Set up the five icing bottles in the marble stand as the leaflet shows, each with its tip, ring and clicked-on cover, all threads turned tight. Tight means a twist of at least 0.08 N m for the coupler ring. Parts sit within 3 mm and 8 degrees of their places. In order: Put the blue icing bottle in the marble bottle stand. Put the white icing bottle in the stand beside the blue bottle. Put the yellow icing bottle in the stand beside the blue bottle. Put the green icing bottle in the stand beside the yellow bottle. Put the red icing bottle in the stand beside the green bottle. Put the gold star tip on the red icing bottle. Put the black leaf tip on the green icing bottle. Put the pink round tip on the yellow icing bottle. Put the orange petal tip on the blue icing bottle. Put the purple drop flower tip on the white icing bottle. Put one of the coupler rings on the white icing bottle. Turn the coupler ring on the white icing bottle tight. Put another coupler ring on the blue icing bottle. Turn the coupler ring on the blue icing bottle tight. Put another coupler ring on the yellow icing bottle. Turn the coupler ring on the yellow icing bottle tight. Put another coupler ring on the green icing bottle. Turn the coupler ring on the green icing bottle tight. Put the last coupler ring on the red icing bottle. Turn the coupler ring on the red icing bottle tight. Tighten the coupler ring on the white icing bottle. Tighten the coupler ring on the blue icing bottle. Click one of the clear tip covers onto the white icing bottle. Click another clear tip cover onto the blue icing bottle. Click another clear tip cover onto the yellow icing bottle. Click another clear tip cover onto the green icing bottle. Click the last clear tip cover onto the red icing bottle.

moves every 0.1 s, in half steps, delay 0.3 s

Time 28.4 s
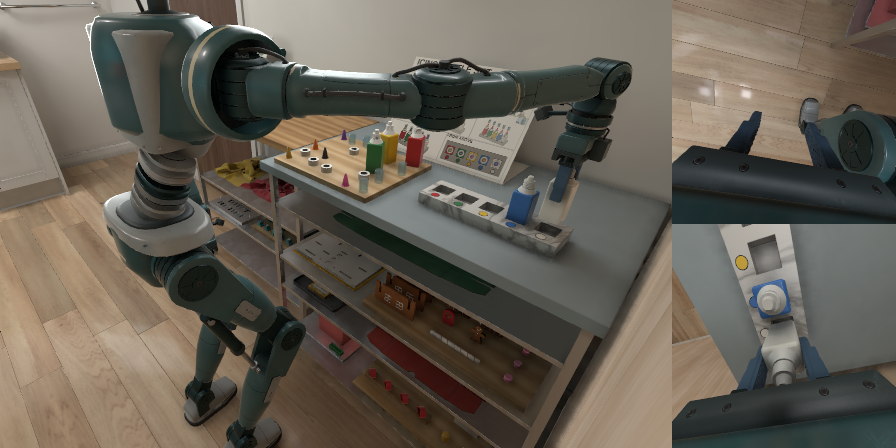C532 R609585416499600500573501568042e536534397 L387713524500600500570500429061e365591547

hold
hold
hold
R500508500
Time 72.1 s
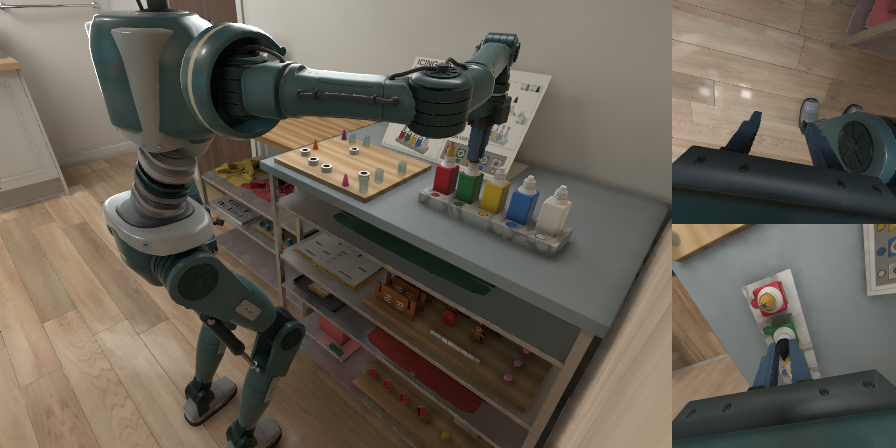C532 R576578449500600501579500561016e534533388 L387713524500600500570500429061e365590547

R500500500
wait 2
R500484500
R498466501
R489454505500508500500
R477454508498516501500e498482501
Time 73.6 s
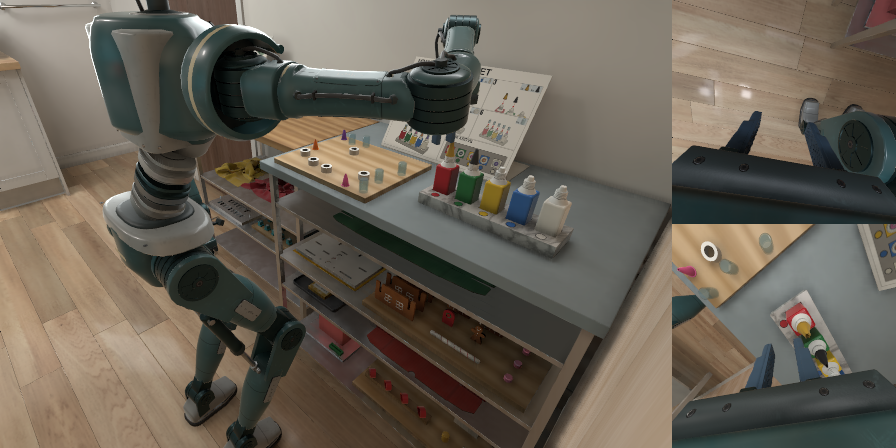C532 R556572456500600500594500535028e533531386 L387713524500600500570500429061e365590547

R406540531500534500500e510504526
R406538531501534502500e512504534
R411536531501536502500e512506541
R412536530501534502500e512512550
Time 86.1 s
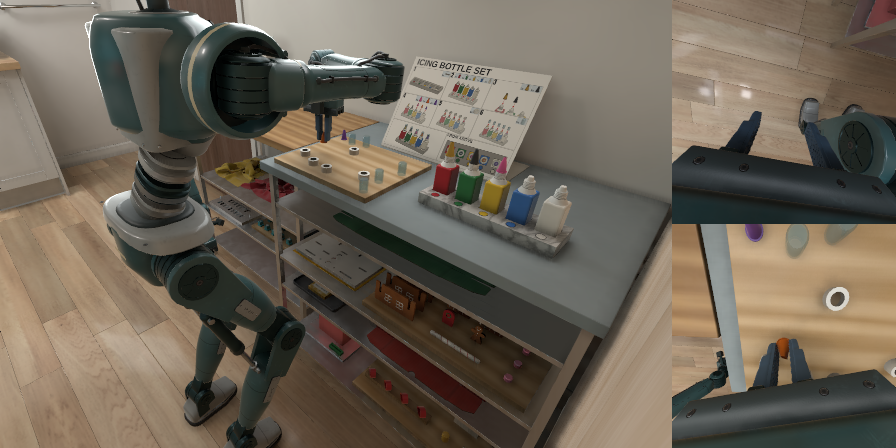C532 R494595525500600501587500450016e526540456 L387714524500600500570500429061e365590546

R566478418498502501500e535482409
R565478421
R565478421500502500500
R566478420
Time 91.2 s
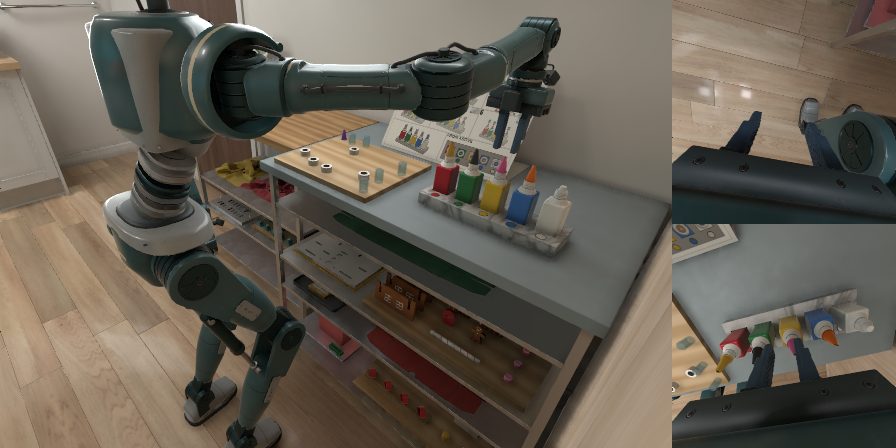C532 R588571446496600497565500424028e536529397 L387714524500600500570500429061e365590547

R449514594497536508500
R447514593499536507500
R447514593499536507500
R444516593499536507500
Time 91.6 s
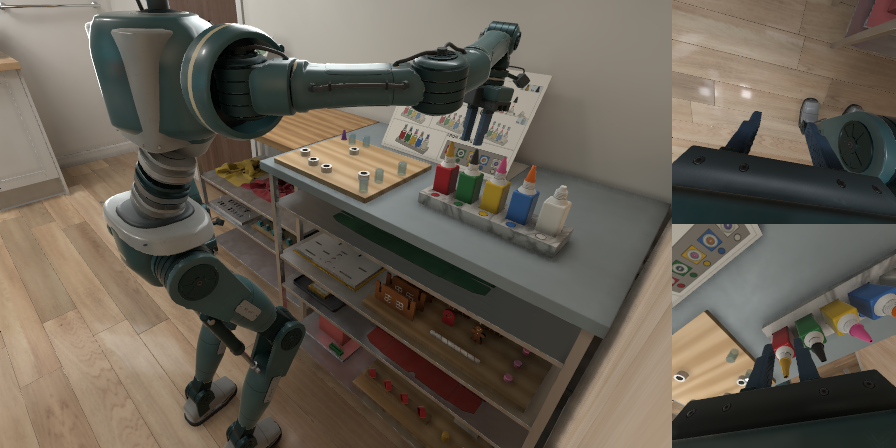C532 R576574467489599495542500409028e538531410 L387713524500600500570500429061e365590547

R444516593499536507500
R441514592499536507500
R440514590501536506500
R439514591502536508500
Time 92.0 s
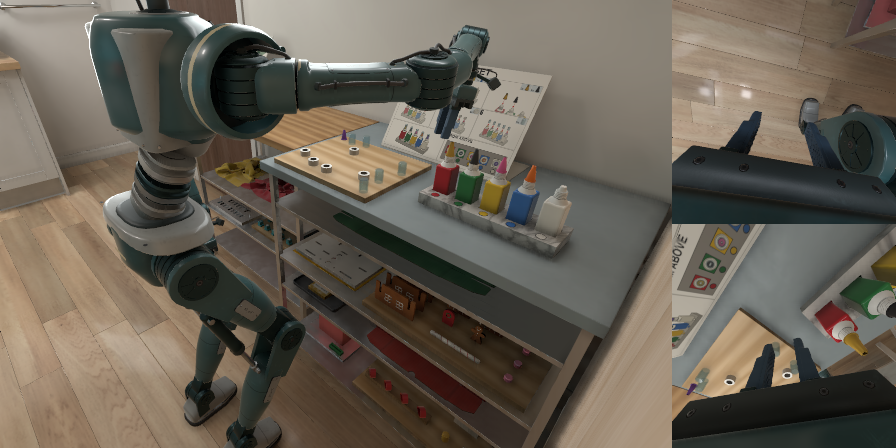C532 R564578488483598498515500401028e538533424 L387714524500600500570500429061e365590547

R438514589502536508500
R437514587501536506500
R432514587503536507500
R432514585503536507500
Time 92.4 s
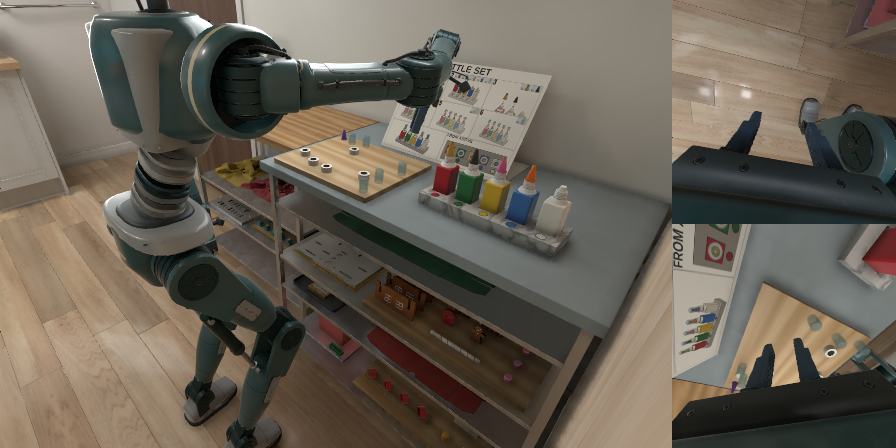C532 R551581508477597503488500401028e535535437 L387713524500600500570500429061e365590547

R431514583503536507500
R429514584505536506500
R428514582505536506500
R430514581505536506500
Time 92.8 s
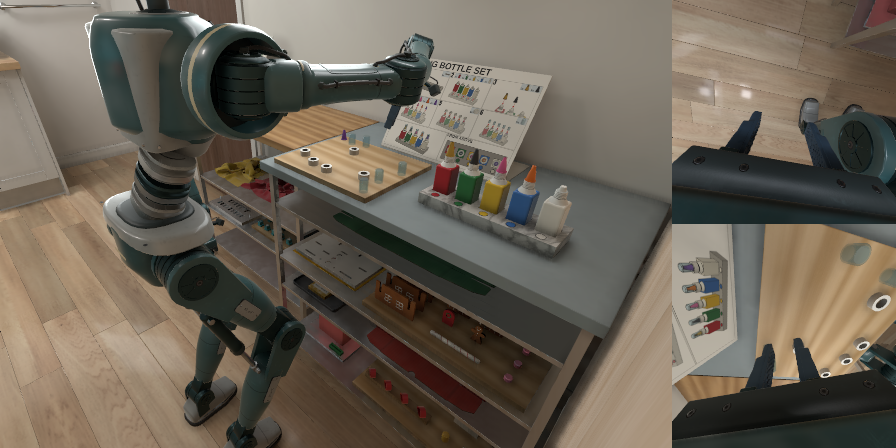C532 R536584527473596511461500408028e530538449 L387713524500600500570500429061e365590547

R432514581504536505500
R436514576506534504500
R446518563506528504500
R459522548504522503500
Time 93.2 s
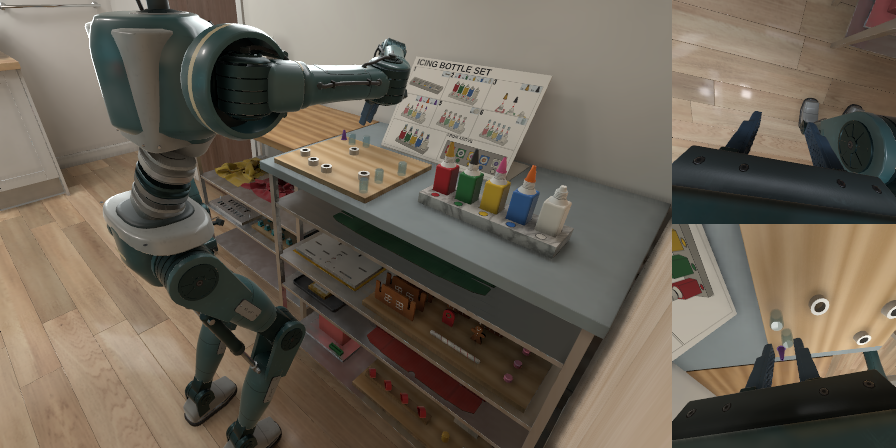C532 R520587545473594521437500422028e523540459 L387713524500600500570500429061e365590547

R477522526503514501500
R492522511503508501500
hold
R502504499
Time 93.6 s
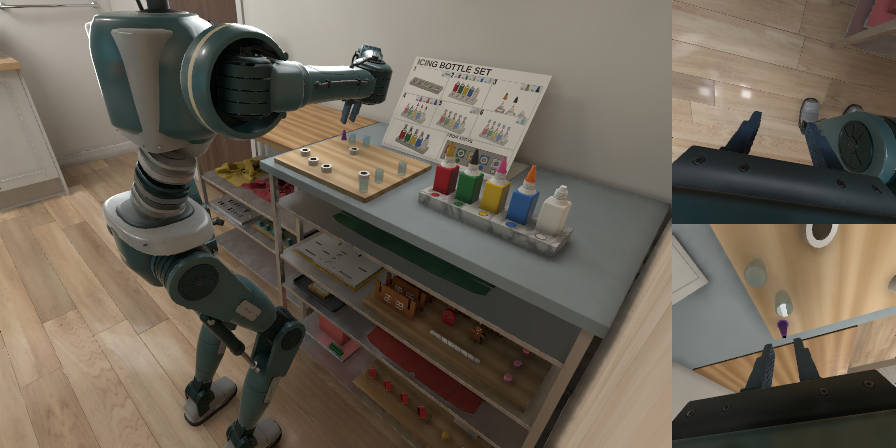C532 R508591559476592530422500437028e516542468 L387713524500600500570500429061e365590547

R500500500
hold
hold
R498512501
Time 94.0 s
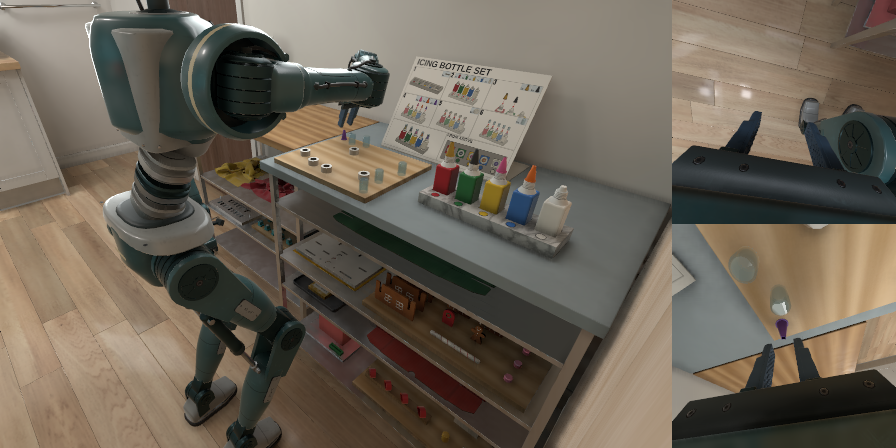C532 R507594561476592532420500440028e515544468 L387714524500600500570500429061e365590547

R498526501
R497536499
R497540499
R500536500
R500524500
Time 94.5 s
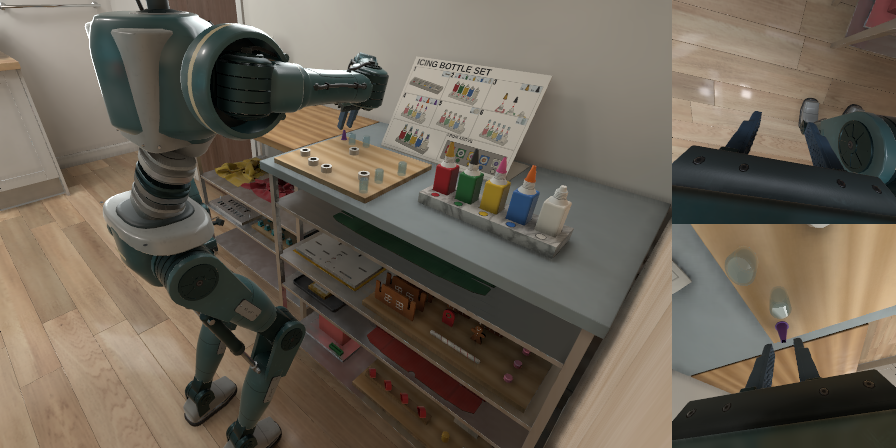C532 R507597561476592532420500440028e515545468 L387714524500600500570500429061e365590547

R500512500
hold
hold
R500498500500500500484
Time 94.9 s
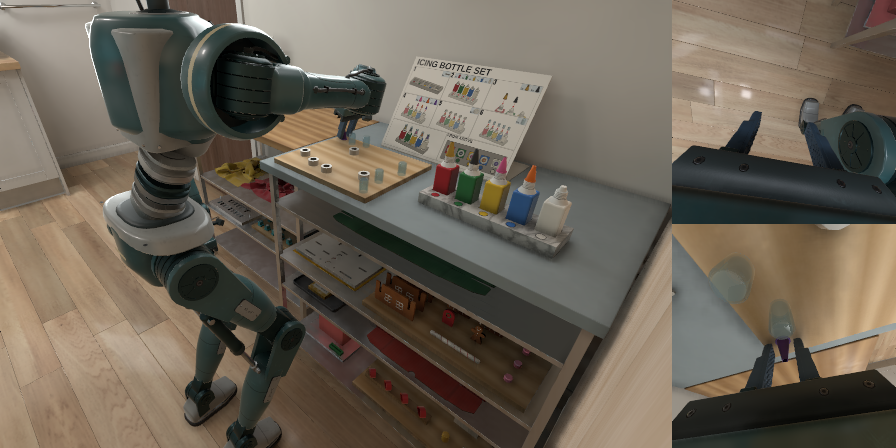C532 R507604561476592532420500440028e514549469 L387714524500600500570500429061e365590547

hold
hold
hold
hold
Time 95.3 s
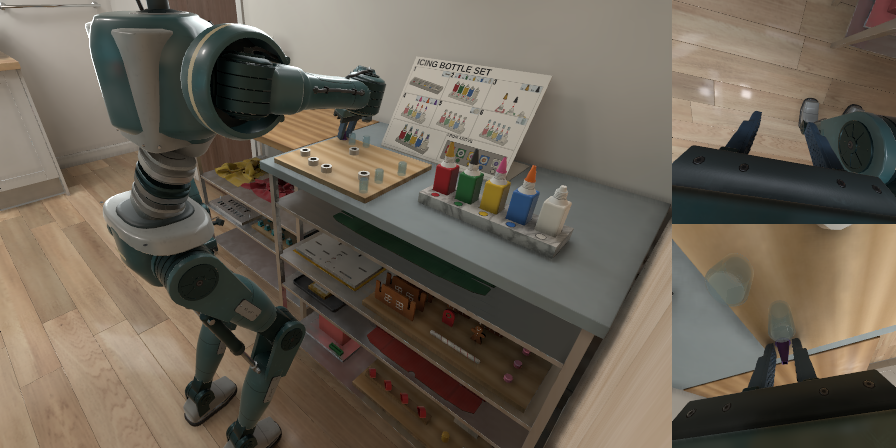C532 R507604561476592532420500440019e514549469 L387714524500600500570500429061e365590547

hold
R502484499
R503466496500502500500
R514452482500506500500
R526448461500510500500
R544454438500514500500
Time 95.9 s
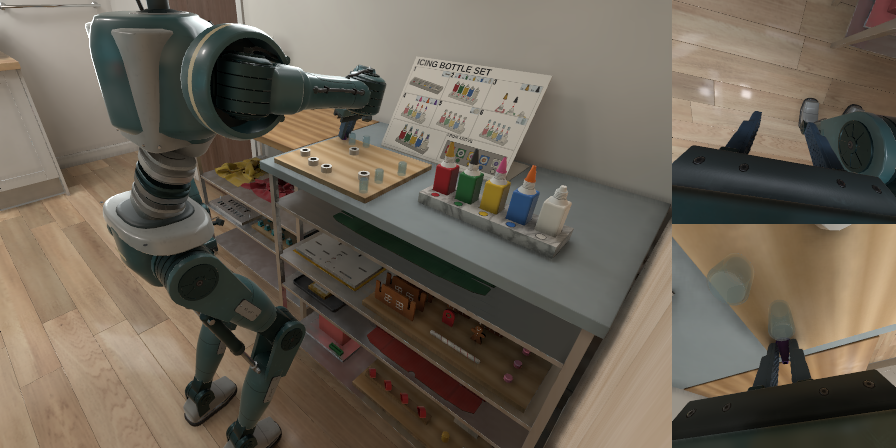C532 R507603561476592532420500440016e514548468 L387714524500600500570500429061e365590547

R554466422499516503500e559480419
R561474414499518503500
R561480414498518501500
R561482414498516501500
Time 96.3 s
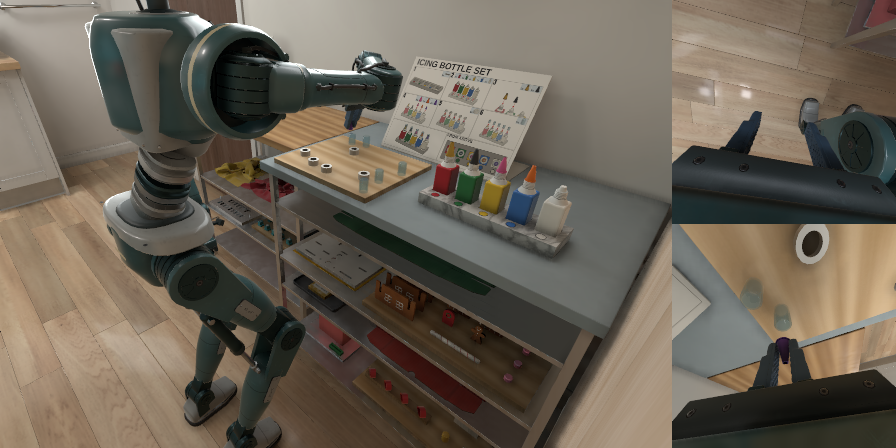C532 R514592550480592534415501448016e527542454 L387714524500600500570500429061e365590547

R561482414500516500500
R562482411500518500500
R562482411498518501500
R560482412498516501500
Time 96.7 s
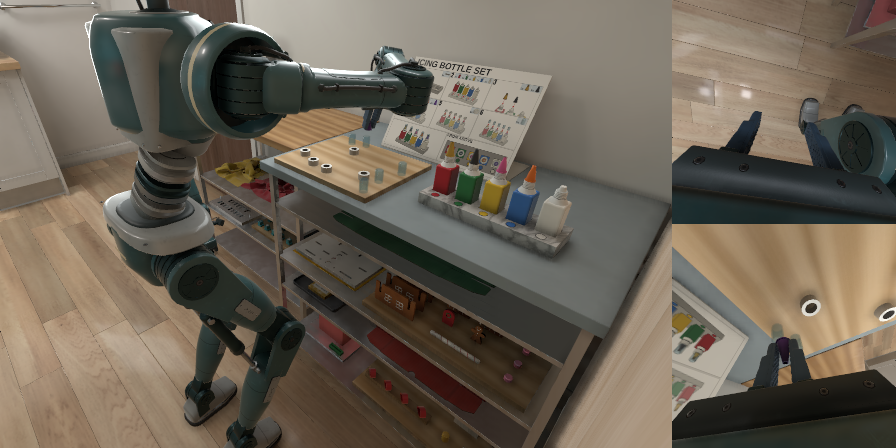C532 R528587531484592536408500460016e535540434 L387714524500600500570500429061e365590546

R560482412498516501500
R562482411500516500500
R562482411500518500500
R560482412498518501500
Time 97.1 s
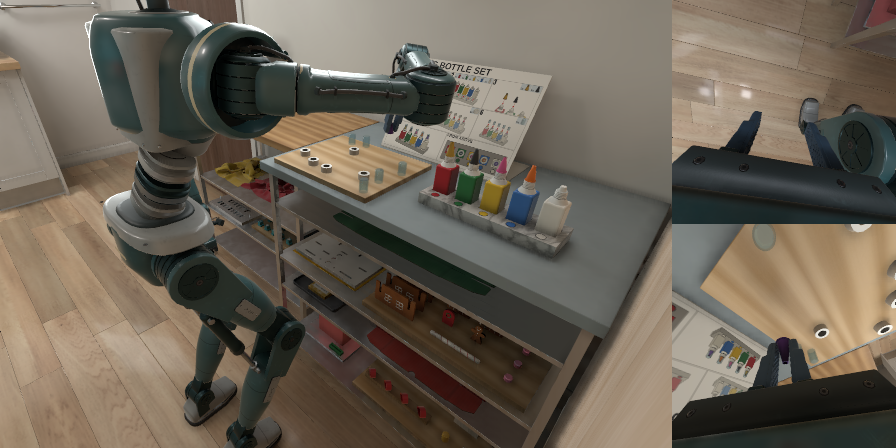C532 R540583514488592538404500471016e538539419 L387714524500600500570500429061e365590546

R559482415498516501500
R561482414500516500500
R562482411500518500500
R561482414498518501500
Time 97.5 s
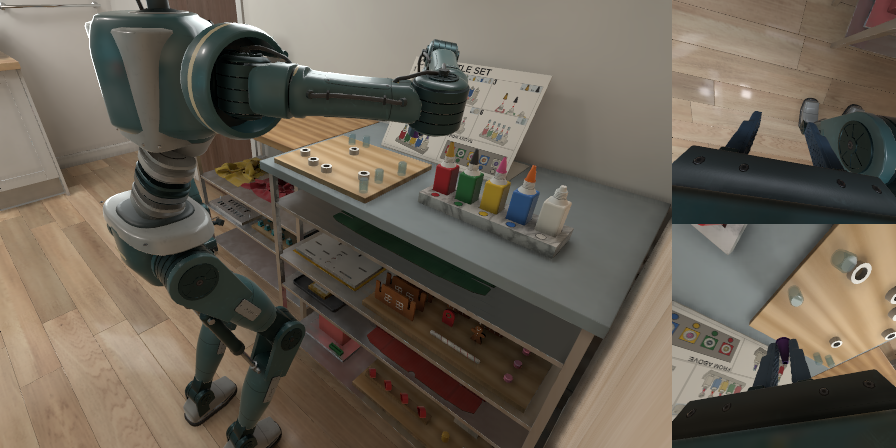C532 R554579494493592539401500484016e537537401 L387713524500600500570500429061e365590546

R563482413497518499500e483486450
R562482411499516498500
R560482412500516500500
R562482411500518500500
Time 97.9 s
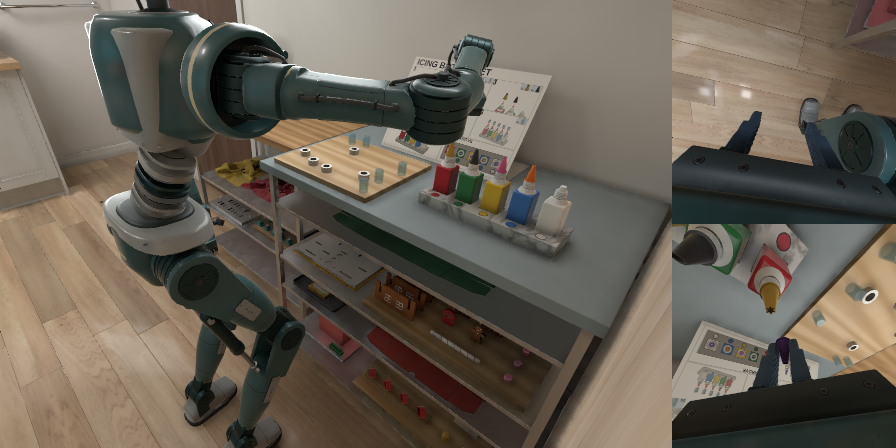C532 R567575475498592540400499497016e533536388 L387713524500600500570500429061e365590546

R561482414500518500500
R561482414498518501500
R561482414497518499500
R562484411499516498500
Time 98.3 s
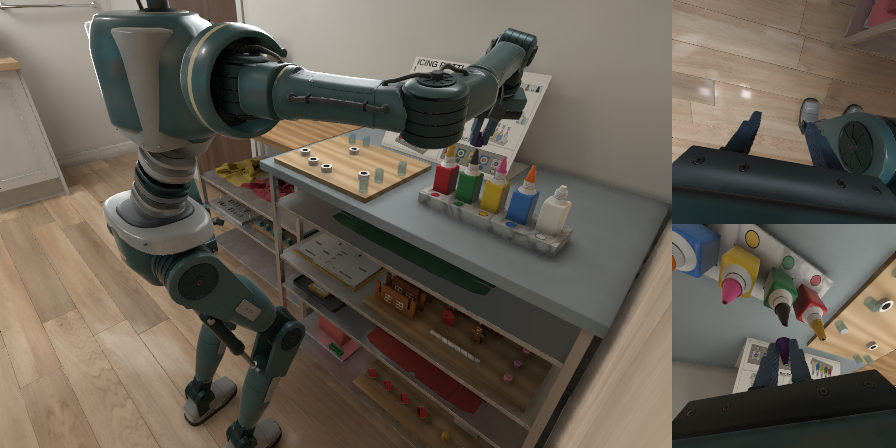C532 R581571455503592540401499510016e530534379 L387714524500600500570500429061e365590546

R560488412500516500500
R561496414500518500500
R556508421499516498500
R544522438499514498500
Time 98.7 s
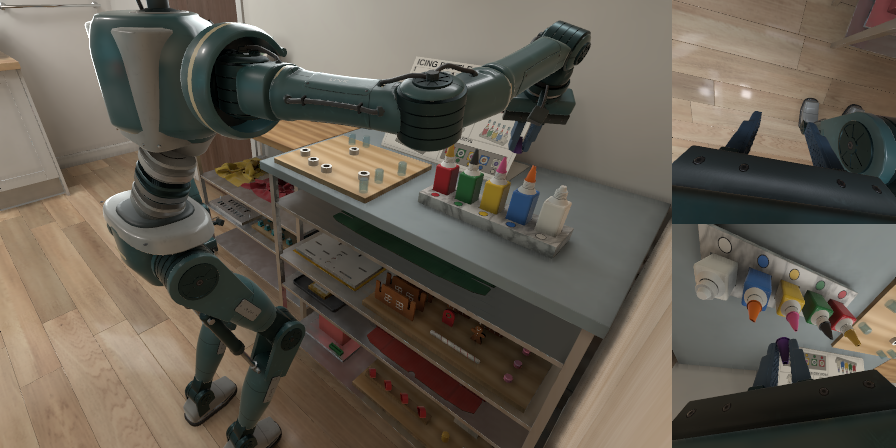C532 R595567436508592538403499523016e528533376 L387714524500600500570500429061e365590546

R531534457497512499500
R516536477497508499500
R506528493
R501516497500502500500
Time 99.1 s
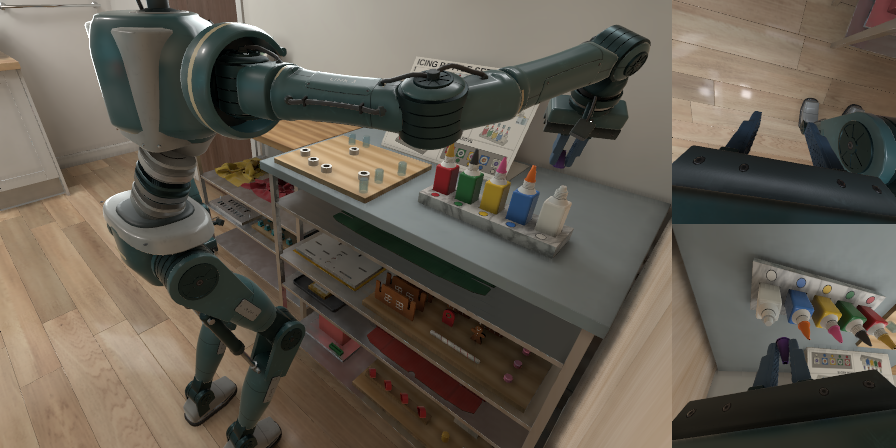C532 R607570417513592537407499536016e529533377 L387713524500600500570500429061e365590546

hold
hold
hold
hold
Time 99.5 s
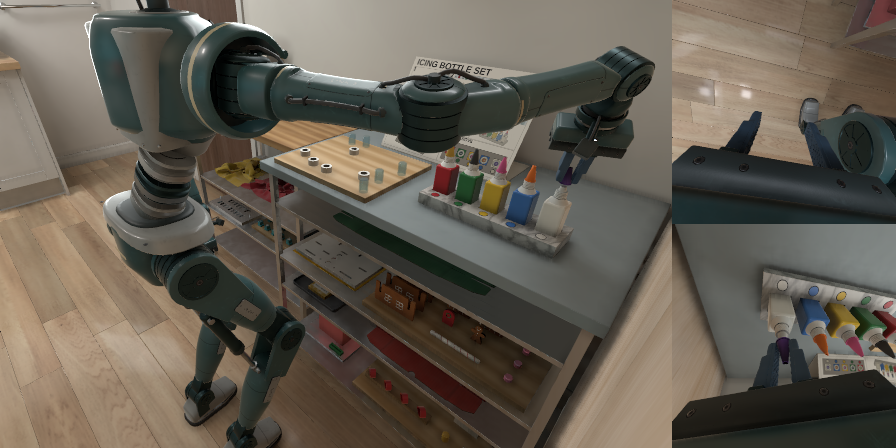C532 R609575415514592536408500538016e529534377 L387713524500600500570500429061e365590546

R502508504
R503518505
R502520504
R500516500500500500513
R499510498
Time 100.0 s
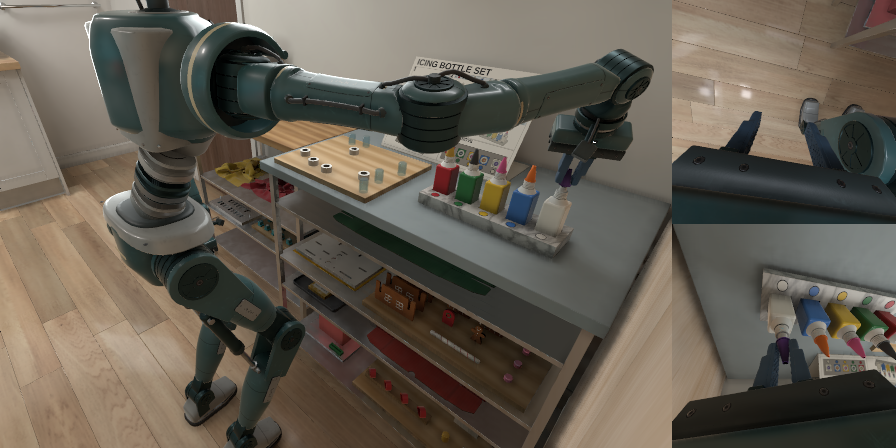C532 R609576416514592536408499538016e529534377 L387714524500600500570500429061e365590546

hold
hold
hold
hold
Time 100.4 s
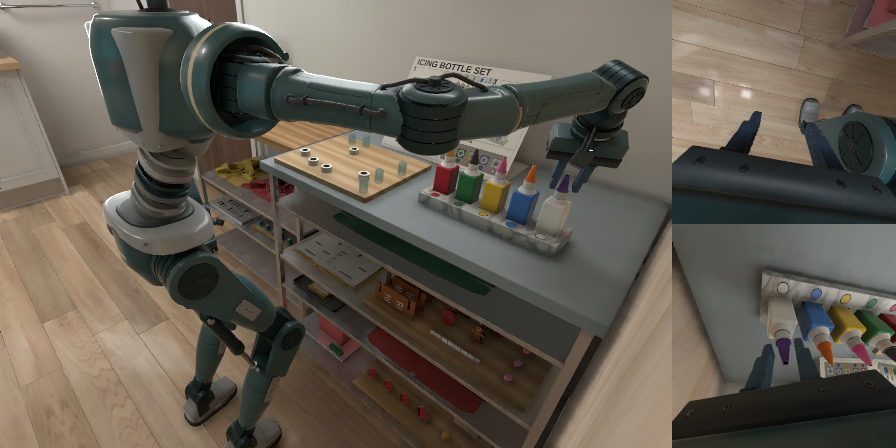C532 R609579416514592536408499538029e529535377 L387714524500600500570500429061e365590546

R501482502
R499462503
R495452503500494500500
R484452508498488501500
R461470520495480503500
R436490532492470502503
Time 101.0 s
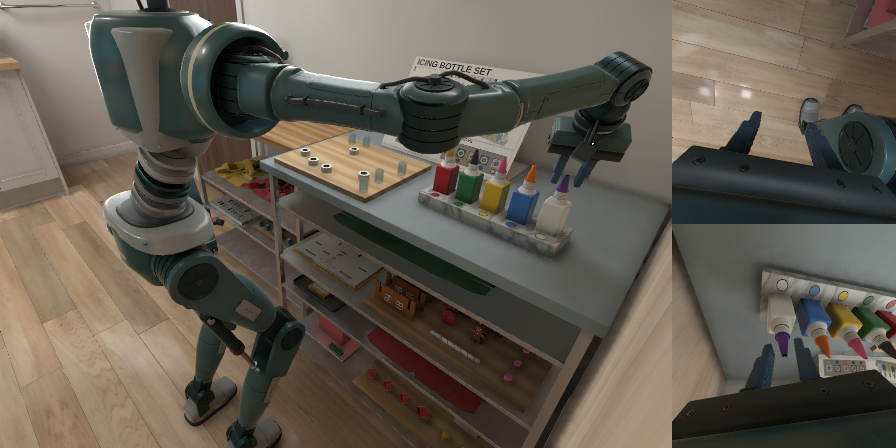C532 R609575416514592536408499538029e529534377 L387713524500600500570500429061e365590546

R425506537492464502500
R421514539493462503505
R421520539493462503500
R419520540494462501500
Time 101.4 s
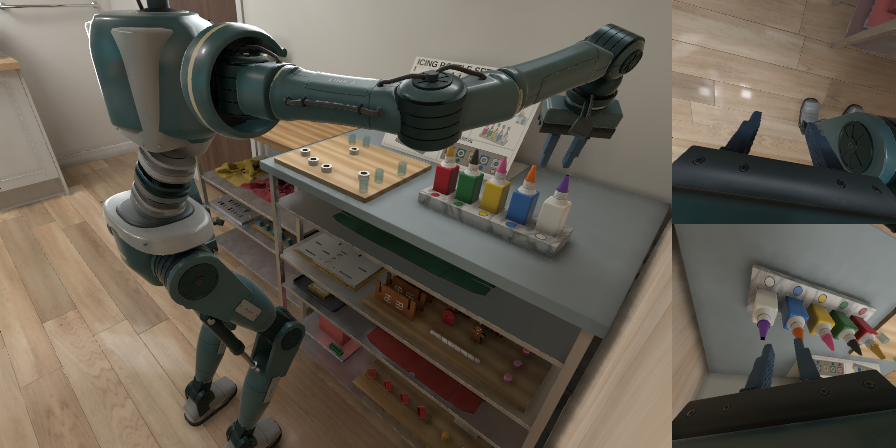C532 R600568420508593535403500523029e527533375 L387714524500600500570500429061e365590546

R421522539493462499500
R423520538491462500504
R424522540492462502500
R426520544493462499500
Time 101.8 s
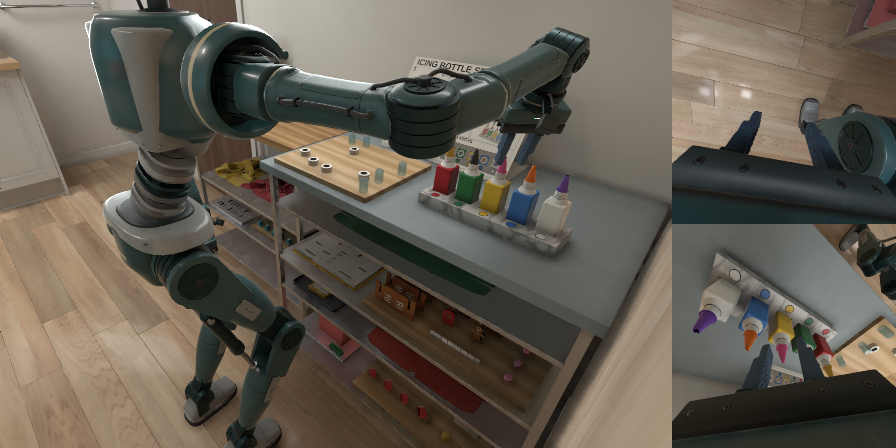C532 R581572430498596529400500491034e523534369 L387713524500600500570500429061e365590546

R428520545493464499500
R429520547493464499504e509498514 Le500502500
R430520548494462496500
R433518551494462496500
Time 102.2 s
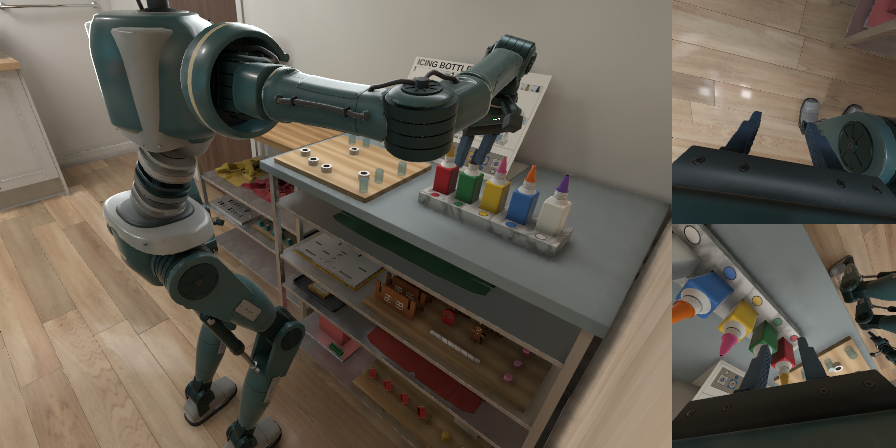C532 R566576438492597522406500467038e523534368 L387713524500600500570500429061e365590546

R434522553494462496500
R437520554494464496500
R440520555495464494500
R443520558495464494500
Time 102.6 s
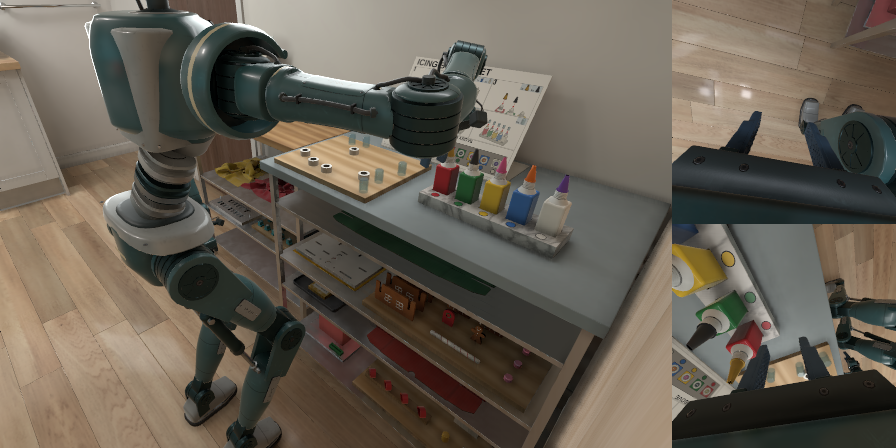C532 R551581449490599514419500441042e526534373 L387713524500600500570500429061e365590546

R443520562496462495500e528502564
R446518563497462495500
R446518565497462493500
R447520562497464493500
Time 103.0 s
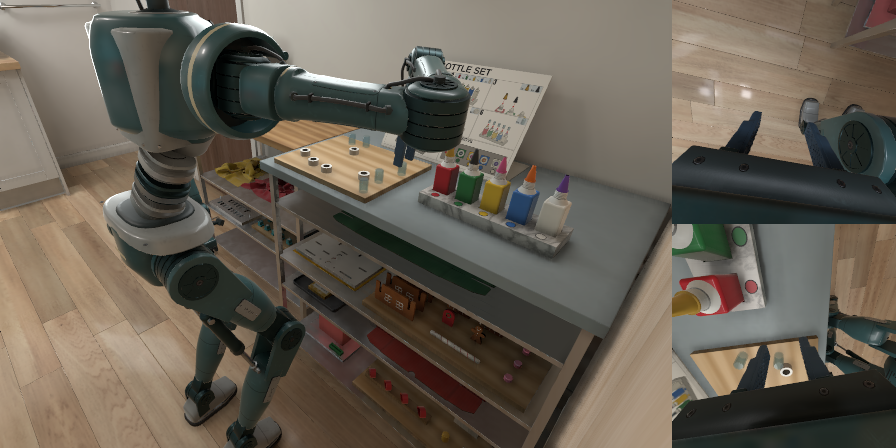C532 R537585461492599506439500421042e532536383 L387713524500600500570500429061e365590547

R452520558498466492500
R458520551499470494500
R470518534500480496500
R484516518501490497500
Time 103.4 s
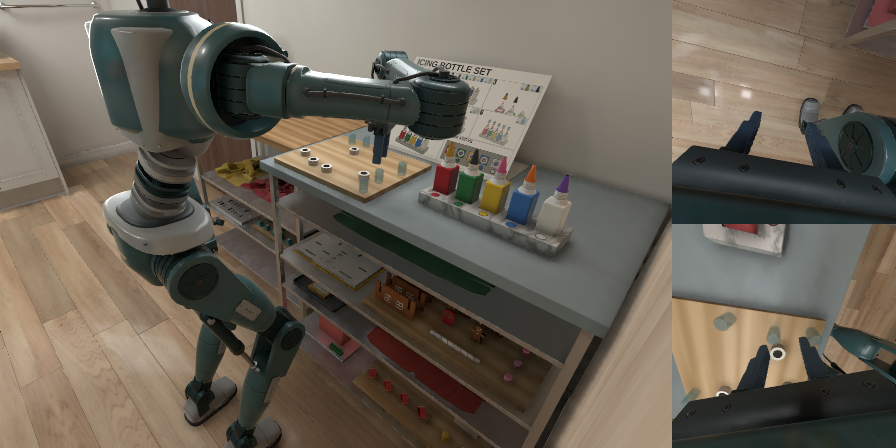C532 R525590475496600501464500407042e537538400 L387714524500600500570500429061e365590546

R494510507500496500500
hold
R500500500
hold
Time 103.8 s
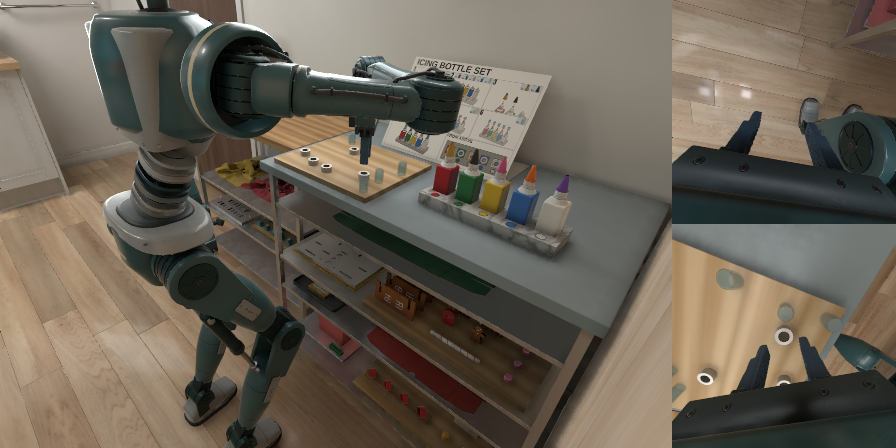C532 R518594483500600500480500402042e538540411 L387713524500600500570500429061e365590546

hold
R499514498
R499528498
R501542497
R499548498
